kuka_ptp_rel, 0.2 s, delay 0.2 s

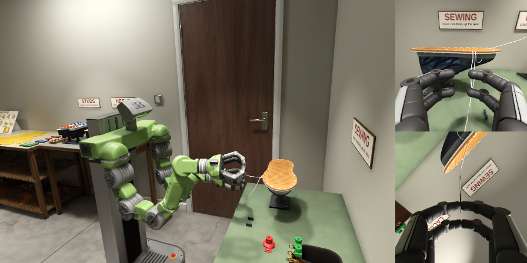R joints 6 20 56 81 41 -81 -32, 708 -194 1081, 98 18 1, -14 73 67, 0, tips 18 -6 130, 18 6 130, -18 6 130, -18 -6 130. L joints -36 11 44 85 -27 -72 137, 666 -29 950, 100 7 -1, 7 -100 -1, 22, tips 19 19 131, 18 -19 131, -18 -19 131, -18 19 131. Torso joints 389. Base. Camera 890 -1037 1444, -40 89 -24, 92 39 -5

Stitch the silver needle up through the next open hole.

R: PTP_REL {A1 -1.53, A2 0.45, A3 1.21, A4 -0.01, A5 -10.43, A6 -3.61, A7 11.37}
L: PTP_REL {A1 0.10, A2 -0.14, A3 0.73, A4 -0.12, A5 1.40, A6 0.75, A7 -4.89}
L: GRIP(21.8)
